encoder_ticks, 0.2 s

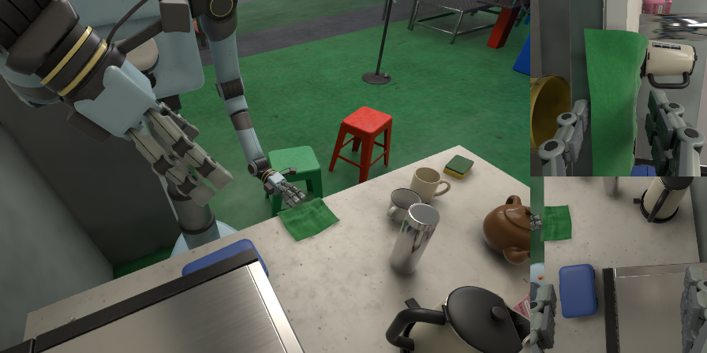R joints 83 -15 40 29 -107 118, 643 39 543, 6 53 -85, 100 -2 6, 104. L joints -24 5 68 -154 -40 74, 321 343 -5, 95 26 -15, 15 0 99, 55. Torso joints 602. Camera 939 10 768, -70 25 -67, 39 92 -7
2992,1875,2497,2383,827,3387,104,1772,2104,2817,298,1597,2895,55,602

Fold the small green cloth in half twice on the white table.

2992,1875,2497,2383,826,3387,103,1760,2104,2841,311,1607,2881,43,602
